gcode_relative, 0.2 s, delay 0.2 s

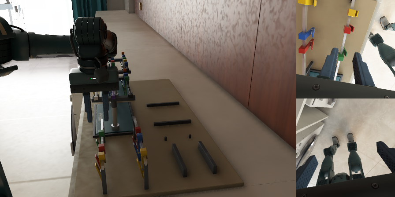R 395 -133 258, 0 0 -100, 0 -100 0, 110. L 397 268 174, -1 1 -100, -72 -69 0, 29. Base. Camera 878 -189 481, -54 75 -37, 82 58 -2

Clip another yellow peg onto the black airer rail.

T2 G91 G1 X13.6 Y-11.8 Z-21.0
